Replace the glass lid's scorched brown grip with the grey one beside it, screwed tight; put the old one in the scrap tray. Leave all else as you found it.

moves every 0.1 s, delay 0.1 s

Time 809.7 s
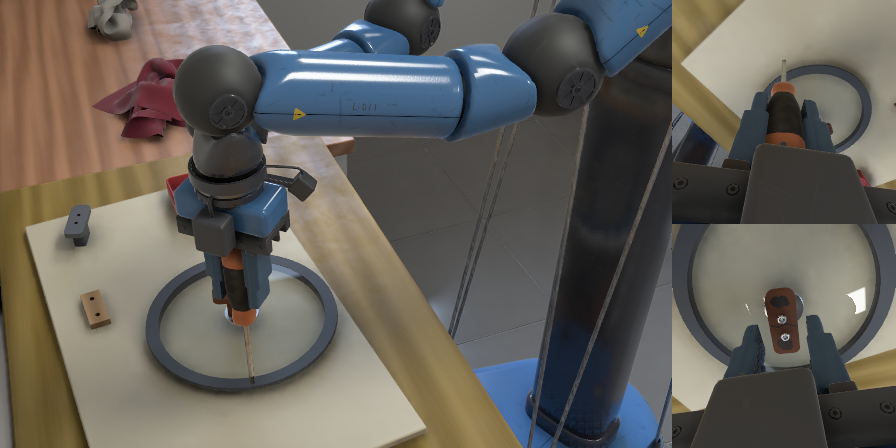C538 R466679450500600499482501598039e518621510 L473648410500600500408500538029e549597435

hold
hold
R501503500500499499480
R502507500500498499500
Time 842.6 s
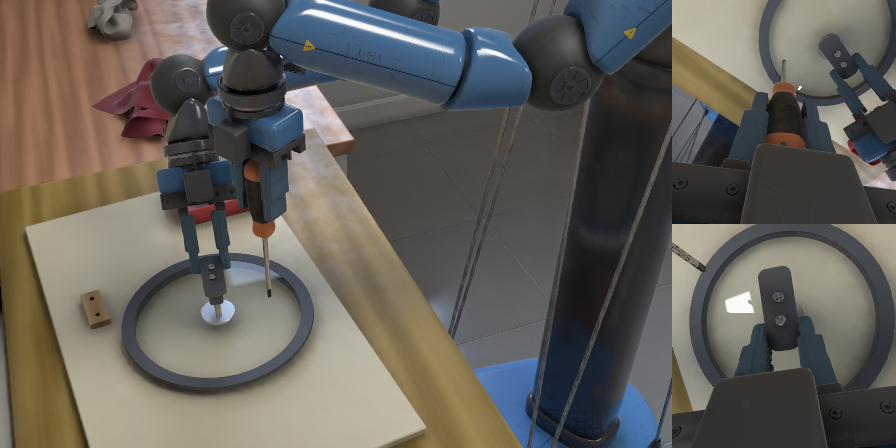C538 R457679455514581443403500476026e520624524 L476645442500600500422500562029e554605450

R500501500
hold
hold
R501502501
R501505501
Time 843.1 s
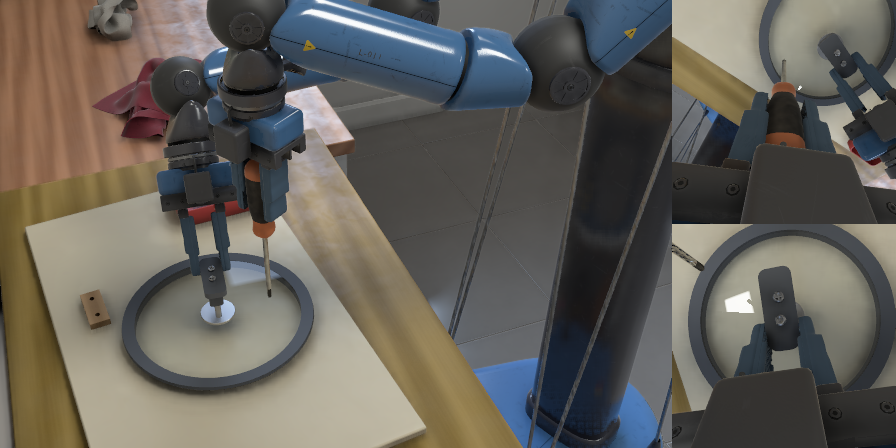C538 R457679455514581443403500476026e520624524 L476645442500600500422500562029e554605450

R500507500
R500507500
R500506500
R500505500
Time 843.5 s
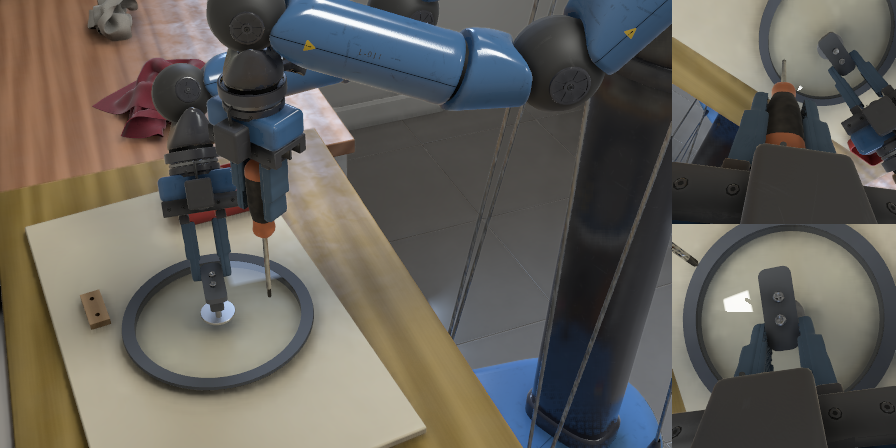C538 R457682455514581443403500476026e519624524 L476645442500600500422500562029e554605450

R500503500
R501502500
R501502500
R500502500
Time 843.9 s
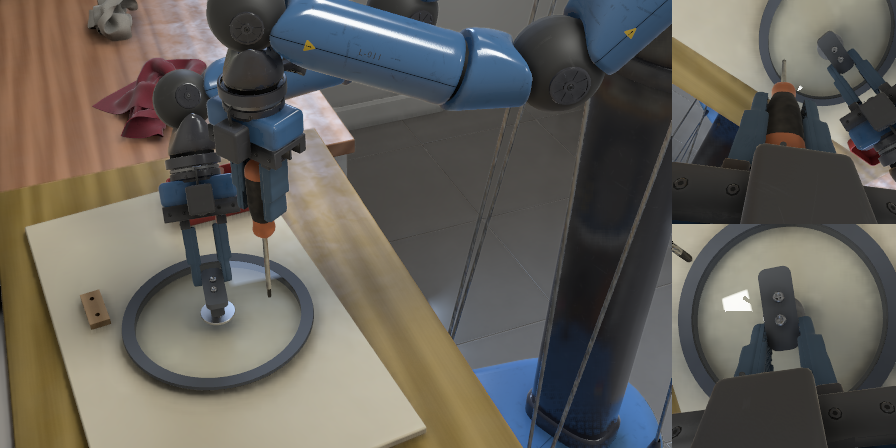C538 R457684455514581443403500476026e519624524 L476645442500600500422500562029e554605450

R500502500
hold
R500501500
hold
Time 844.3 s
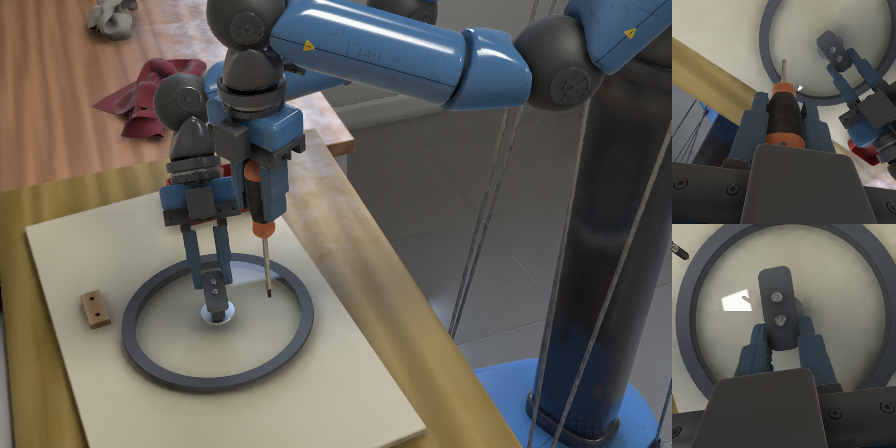C538 R457685455514581443403500476026e519624524 L476645442500600500422500562029e554605450

R500501501
R500501500
hold
hold
